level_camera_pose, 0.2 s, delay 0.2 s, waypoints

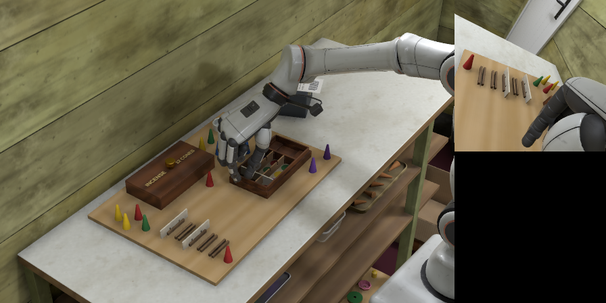R 16 1104 1417, -8 100 -3, -89 -8 -44, 0, tips 21 51 177, 22 82 178, 9 62 105, -14 57 94, -31 56 84. Camera 1182, -1 59 81, 100 2 0
R504776604492600497411492456000t500500500i500500500m500500500r500500500l500500500

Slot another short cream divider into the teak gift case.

R497777594491600500402491484000i500501500l501499500
